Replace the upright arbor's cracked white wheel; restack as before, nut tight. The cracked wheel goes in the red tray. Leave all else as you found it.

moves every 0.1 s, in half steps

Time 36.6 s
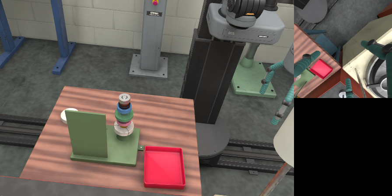C542 R603619379500600500600500492128e598523434

hold
B500496500
B500486500
B500472500
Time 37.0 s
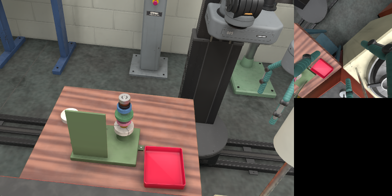C542 R601619379500600500600500492128e596523434

B500459500
B500449500
B500442501
B500439501
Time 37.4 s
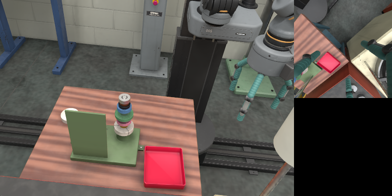C542 R580619381500600500600500492128e575523436

B500440500
B501444500
B501451501
B499461501
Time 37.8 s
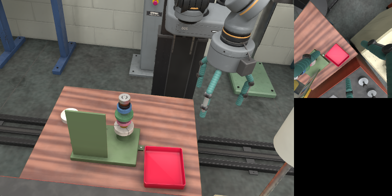C542 R553619383500600500600500492128e550523437

B499474500
B501488500
hold
hold
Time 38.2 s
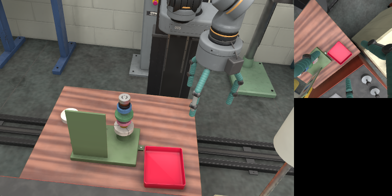C542 R548620383500600500600500492128e543523438

hold
hold
hold
hold
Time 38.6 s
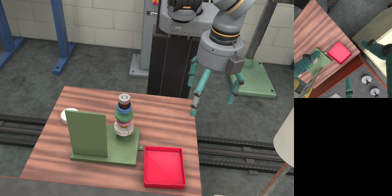C542 R548619383500600500600500492128e543523438

hold
hold
hold
hold
hold
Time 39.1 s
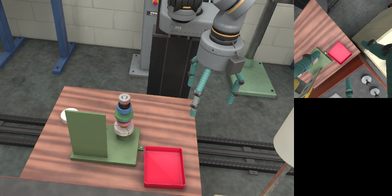C542 R548619383500600500600500492128e543523438

R500498500e500504503
Re499510504
Re500516507
Re500520507
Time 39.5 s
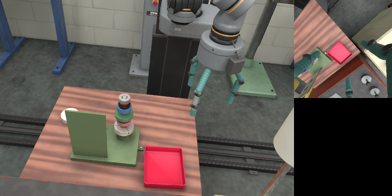C542 R548619383500600500600500492128e543525439

Re500524507
Re500528507
Re501532508
Re501534508
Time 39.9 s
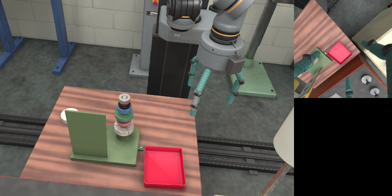C542 R548619383500600499600500492128e543531441

Re500536507
Re501538506
Re502538504
Re500540503
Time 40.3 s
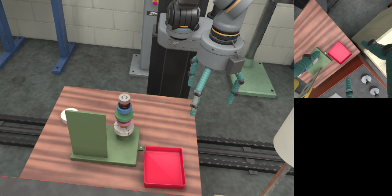C542 R548619383500600499600500492128e543539442

Re502540501
Re502540501
Re501538498
Re502534497
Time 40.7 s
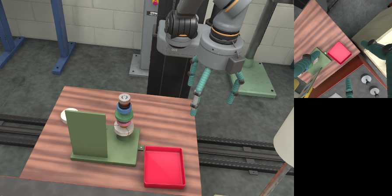C542 R548619383500600499600500492128e543547443

R502502501e502528497
Re502522497
R500502500
Re501510498
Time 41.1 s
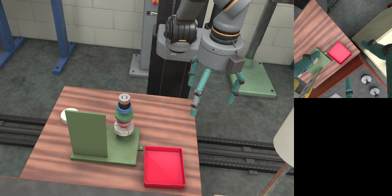C542 R548619383500600500600500492128e544552442

hold
hold
hold
hold
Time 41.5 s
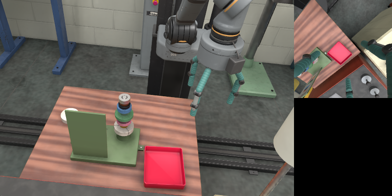C542 R548619383500600500600500493128e544552442

R474502509500508500462
R446502518500518500500
R417502527500528500500
R403504529500534500500
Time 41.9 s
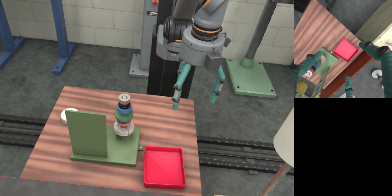C542 R538619387500600500598500480117e539551446

R400504530500536500500
R403504529500536500500
R405506531500534500500
R404508532500532500500
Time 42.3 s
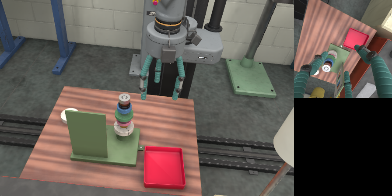C542 R516620393500600499589500455090e529549452

R401510533502532501500
R400510530502530501500
R418510525500526500500
R439508520500520500500
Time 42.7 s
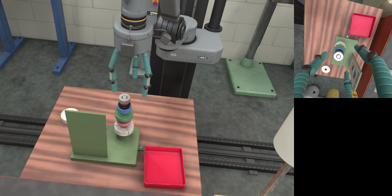C542 R494623401501600499575499434090e519549455

R467506511502510501500
hold
hold
R500498500499500502500
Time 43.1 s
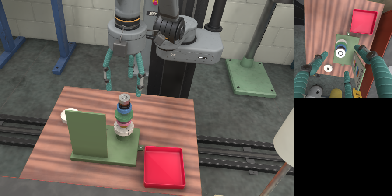C542 R492623402500600500574500432090e517549455

hold
R500500500
R501502498500506500500
R501500498500534500500
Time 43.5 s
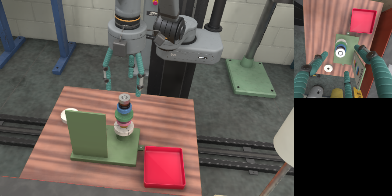C542 R492623401500600500570500429090e517549455

R500500500500564500500
R500500500500586500500
R500500500500600500500
R500500500502606501500
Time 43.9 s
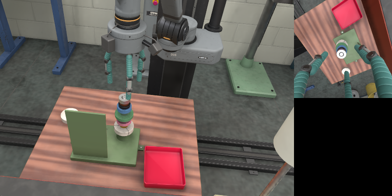C542 R491623401500600500520500402090e519549454

R500500500502606501500
R500500500500606500500
R500500500500606500500
R500500500500606500500
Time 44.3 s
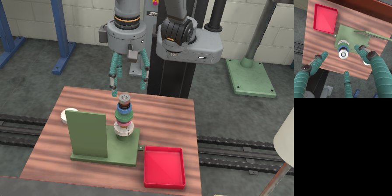C542 R491623402500600500435500424090e522550452

R501500498500606500500
R501500498502606501500
R500500500502604501500
R500500500500604500500
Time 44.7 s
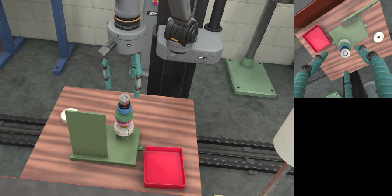C542 R491623401500600500400500494090e524551450

R502500501500604500500
R502500501502596501500
R500500500502580501500
R498500499500546500500
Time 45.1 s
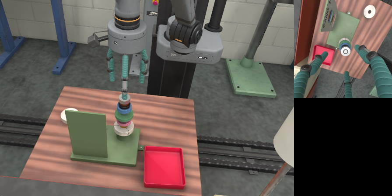C542 R492623401501600500417500556090e526552449

hold
hold
hold
R499518504502500501469
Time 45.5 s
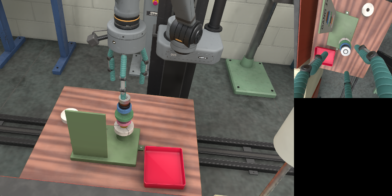C542 R492623401501600500418501558090e526552449

R496536509
R496548509
R496554509499498502465
R497548508
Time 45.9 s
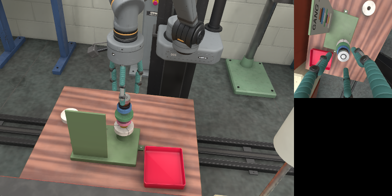C542 R491635404500600500418500557063e527552449

R500536503500500500460
R500522500500500500467
hold
R500500500
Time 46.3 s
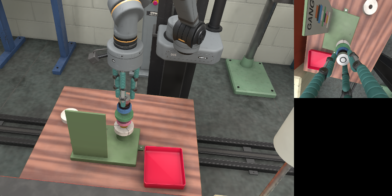C542 R490638404500600500418500557038e527553449

R500500500
hold
hold
R500500500500468500500
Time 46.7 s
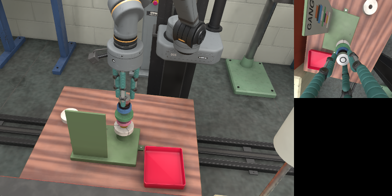C542 R490638404500600500418500558037e527553449

R500500500500432500500
R500500500500408500500
R500500500500398500500
R500500500500394500500
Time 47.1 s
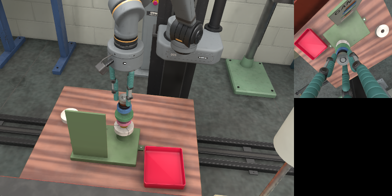C542 R491638404500600500401500489037e526552450

R500500500500392500500
R500500500498394499500
R500500500500394497500e483494510
R500500500501394498500
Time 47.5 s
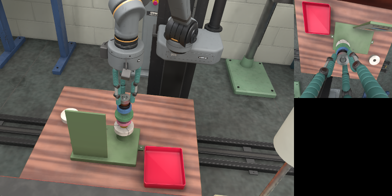C542 R491638404499600500439500421037e523550451

R500500500501394498500
R500502500501394498500
R500502500501392498500
R500502500501394498500
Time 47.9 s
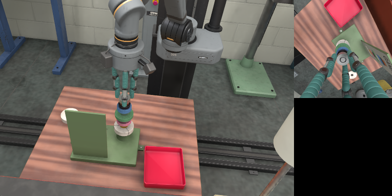C542 R491638404499600500515500401037e521550453

R500502500501394498500
R500502500501394498500
R500502500501394498500
R500502500501394498500
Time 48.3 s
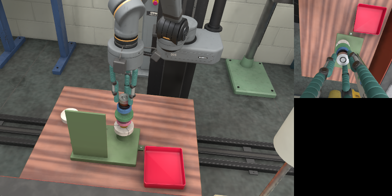C542 R491638404500600499581500442037e519549454

R500502500501394498500
R500502500500394500500
R500502500500394500500
R500502500501394498500
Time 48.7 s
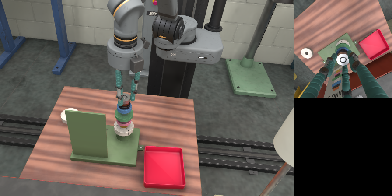C542 R491638404500600499598500518037e516549456

R500502500500394500500
R500502500500394500500
R500502500500394500500
R500502500500394500500
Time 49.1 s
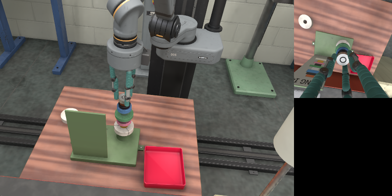C542 R490638404500600500555500583037e513550457

R500502500500394500500
R500502500500394500500
R500502500500398500500
R500502500500422500500
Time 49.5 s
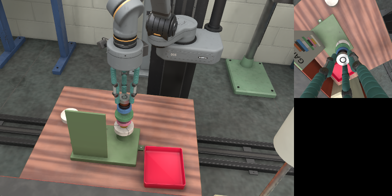C542 R490638404500600500483500599037e511550457

R499500502500450500500
R499500502500476500500
hold
hold
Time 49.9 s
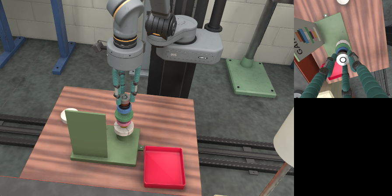C542 R490638404500600500467500594037e511550458

R500500500500516500510
R500502500500538500500
R500500500500568500500
R500500500500596500500
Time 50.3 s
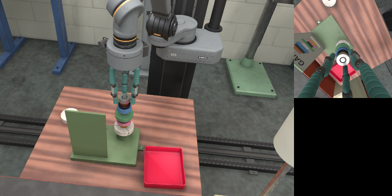C542 R490638404501600500504500600047e511550457

R501500498500608500500
R500500500502610501500
R500500500502612501500
R500500500500612500500
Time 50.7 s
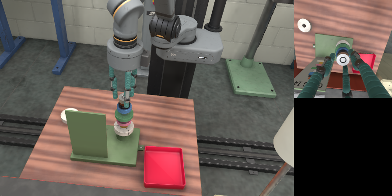C542 R491638404500600500577500564047e514550456

R500500500500610500500
R500500500500610500500
R501500498502610501500
R500500500502610501500
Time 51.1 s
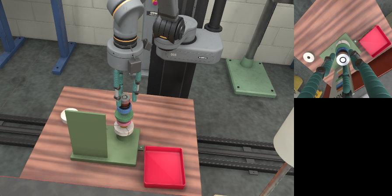C542 R491638404500600500599500486047e516549455

R500500500499612502500
R500500500499610502500
R500500500500610500500
R500500500500610500500
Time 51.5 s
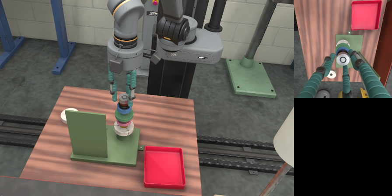C542 R490638404500600500556500417047e519549454

R500500500500610500500
R500500500502610501500
R500500500502610501500
R501500498500610500500
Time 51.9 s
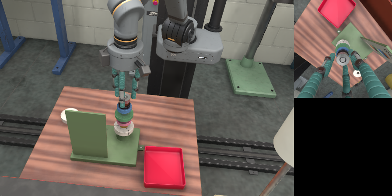C542 R490638404500600500476500403047e521550452

R500500500500612500500
R500500500502610501500
R500500500502610501500
R500500500499610502500
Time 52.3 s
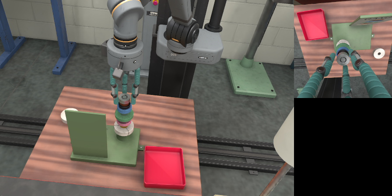C542 R491638404500600501417501444047e524551451

R500500500499610502500
R500500500502610501500
R501500498502612501500
R501500498500610500478
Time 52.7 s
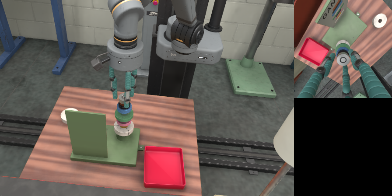C542 R491638404500600500406500534047e526552449

R500500500500596500500
R500500500500574500500
R500500500500514500500
R500500500500450500500
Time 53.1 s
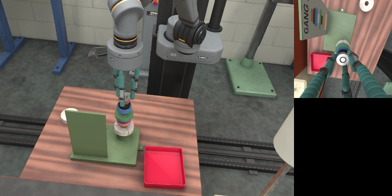C542 R490638404500600500421500561037e527553449

R500500500500410500500
R500500500500394500500
R500500500500390500500
R500500500500390500500
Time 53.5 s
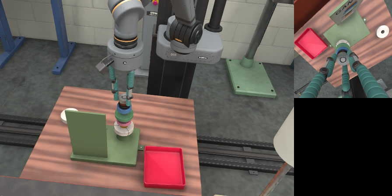C542 R490638404500600500401500487037e525551450

R500500500500390500500
R500500500500390500500
R500500500500390500500
R500500500500390500500
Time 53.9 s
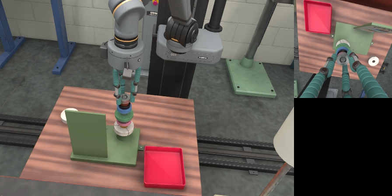C542 R491638404499600500442500418037e524550451

R500502500500388500500
R500502500501388498500
R500502500501390498500e479498509
R500502500500390500500
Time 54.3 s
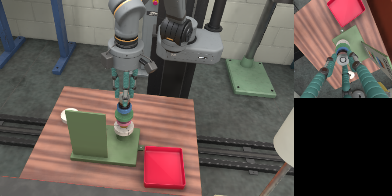C542 R491638404499600500522500402036e521550453

R500502500501390498500
R500502500501390498500
R500502500501390498500
R500502500501390498500
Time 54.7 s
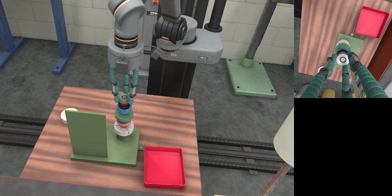C542 R491638404499600500587500451036e518549455

R500502500501390498500
R500502500501388498500
R500502500500390500500
R500502500500390500500
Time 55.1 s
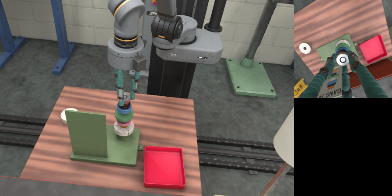C542 R491638404500600499595500532036e515549456

R500502500501390498500
R500502500501390498500
R500502500500390500500
R500502500500388500500
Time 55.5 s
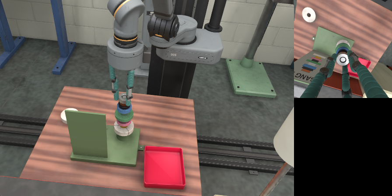C542 R491638404500600500540500592036e513550457

R500502500501388498500
R500502500500396500500
R500502500500420500500
R500500500500450500500
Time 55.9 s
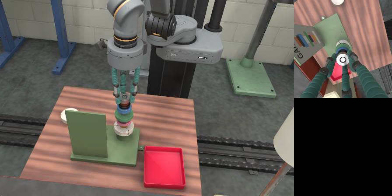C542 R491638404500600500474500596036e511550458

R500500500500476500500
hold
hold
R500500500500516500511
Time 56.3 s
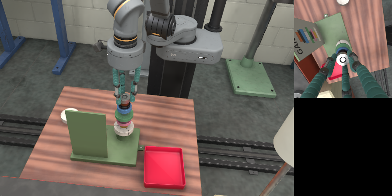C542 R491638404500600500469500595036e511550458

R500502500500536500500
R500502500500568500500
R500500500500596500500
R500498500500608500500
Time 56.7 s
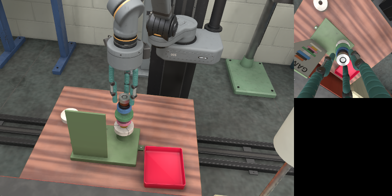C542 R491638404500600500525500597047e512550457

R500500500500610500500
R500500500500612500500
R501500498502610501500
R501500498502610501500
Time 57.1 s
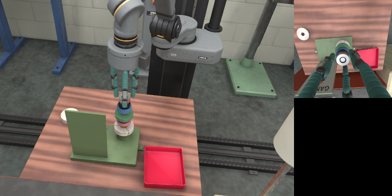C542 R491638404500600500583500555047e514550456

R498500499500610500500
R499500502500610500500
R500500500500610500500
R501500498500610500500
